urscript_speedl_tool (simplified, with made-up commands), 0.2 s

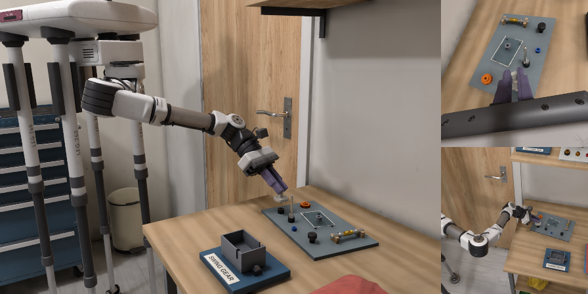R 152 347 884, 56 64 -52, -68 -1 -73, 11. Base. Camera 428, -1 25 97, 100 3 0

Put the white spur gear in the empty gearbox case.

speedl(in_tool([0.048, 0.136, 0.003, -0.09, 0.00, 0.07]), a=5)
rq_move(240)
set_base([0.000, 0.000, 0.00])
